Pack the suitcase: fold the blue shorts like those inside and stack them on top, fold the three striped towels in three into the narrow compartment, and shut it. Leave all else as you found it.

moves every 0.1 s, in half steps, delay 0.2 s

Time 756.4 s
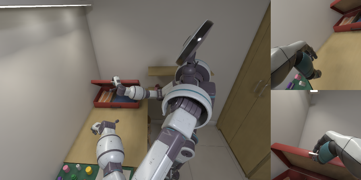C534 R431681555455554571506422563008t520543654i530572654m506570651e562710521 L418715406485598510581518445052t522478653i530406654m506406654e485658277

R498530491504496501500t500490500i500512500m500521503
R497530493502496500500t500491500i500512500m500525503
R498532498502498502500t500490500i500512500m500528502
R498532500502498502500t500489500i500512500m500531501
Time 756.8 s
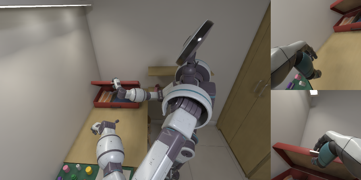C534 R430686551452551572506421561034t521530653i530585655m506584652e564713519 L418715406485598510581518445052t522478653i530406654m506406654e485658277

R498534500500496500500t500489500i500513500m499530500e512502503
R498536502t500489500i500513499m498527499e511502505
R499536504498498500500t500492500i500510499
R499538504498498502500t500495500m497512500
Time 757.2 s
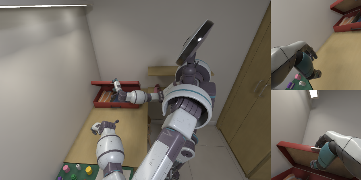C534 R430691547450548572506419558076t521516653i530607654m508617652e566714518 L418715406485598510581518445052t522478653i530406654m506406654e485657277

R499538504498498502500i499498501m496503502
R499538506496498501500i499493502m496498503
R500540510494498501500i499490502m495494503
R499542514494498501500i499489501m495492503
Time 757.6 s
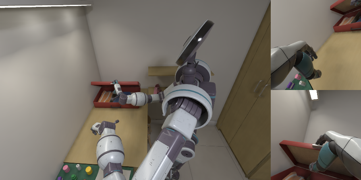C534 R430697544448545572506417556094t521510653i530619653m508628651e568716517 L419715406485598510581518445052t522478653i530406654m506406654e485658277

R498546518i499489501m495490504
R498548520490498500500i499490501m494489504
R497550524490496500500i499491500
R497552530m494489504e511500507
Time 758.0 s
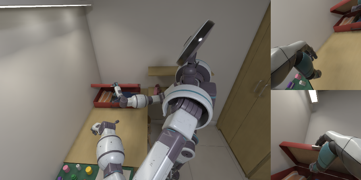C534 R430701541446542573507416553086t521509653i530610655m509621653e569717515 L419715405485598510581518445052t522478653i530406654m506406654e485658277

R496550536486498499500m493490503
R495542540i500501500m493491503
Ri501503500m493495503
Rm493502504
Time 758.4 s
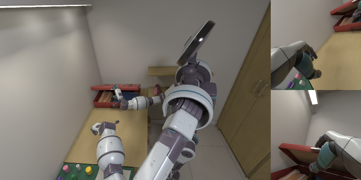C534 R430706539444539573506414551077t521509653i529603655m509610653e570717515 L419715405485598510581518445052t522478653i530406654m506406654e485658277

Rm493508504
Ri500501500m494513503
Rm495515503
Rm496517502
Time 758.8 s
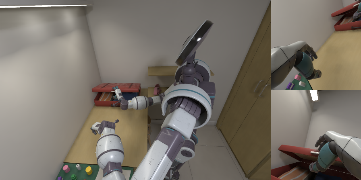C534 R429709542444543571505417555071t521510653i530606655m504596654e570718515 L418715407485598510581518445052t522478653i530406654m506406654e485657277

Rm496519501
Rm496520501
R503510521m497519501
Rm497517501
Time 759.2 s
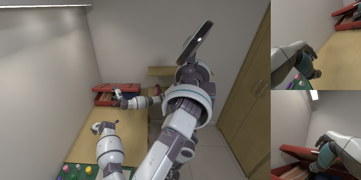C534 R429709541444544570505417556075t521510653i530606655m503604655e570718515 L418715406485598510581518445052t522478653i530406654m506406654e485657277

Rm498514501
hold
Rm498509500
Rm498506500
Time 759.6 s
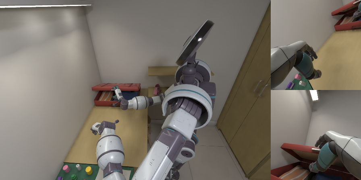C534 R429709541444543571505417555081t521509653i530606655m505615655e571718515 L418715406485598510581518445052t522478653i530406654m506406654e485657277

Rm497504501
R500512516498502500500m497502501
R498514508505506495500m497500501
R495514503512508492500m497499501
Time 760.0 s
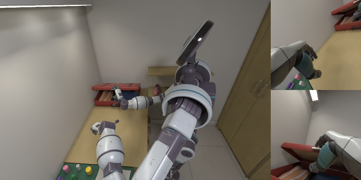C534 R429709542444543571506416554082t521509653i530606655m506616654e570717515 L418715406485598510581518445052t522478653i530406654m506406654e485657277

R495510505520512492500m497499501
R496508507526514492500m499499501
R498512508528514492500m500498500
R498512508528512492500m502495499
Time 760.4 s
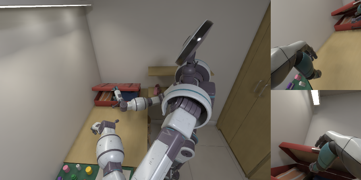C534 R429710542450536579505411544081t521509653i530606655m504614655e568717514 L418715407485598510581518445052t522478653i530406654m506406654e485657277

R499506512528510494500m502494499
R498504516526510495500t498506500m502495499
R498496520519508496500t497509501
R499486522513506499500t496510501
